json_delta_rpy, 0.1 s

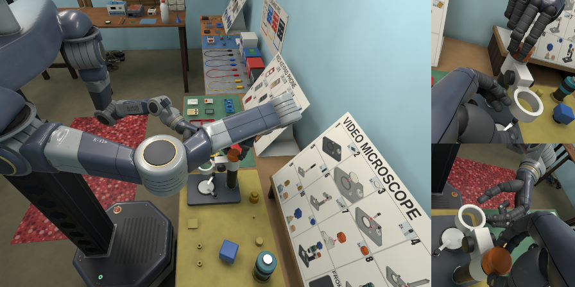R 553 -73 197, 0 0 -100, -75 66 0, 33, tips 15 21 124, 24 70 125, 6 70 125, -10 40 64, -21 39 58. L 439 -33 141, 9 -86 -50, -99 -11 0, 30, tips 15 -24 124, 24 -70 126, 6 -69 125, -10 -40 66, -22 -39 60. Base. Camera 461 -567 739, 5 70 -71, 100 -6 1

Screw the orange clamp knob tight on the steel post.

{"right": {"rotation": {"roll": 0.0, "pitch": 0.0, "yaw": -2.8}, "grip": 0.18, "ring": {"ring_x": 0.0, "ring_y": 0.1, "ring_z": -1.5}, "little": {"little_x": 0.5, "little_y": -0.3, "little_z": -1.4}}}
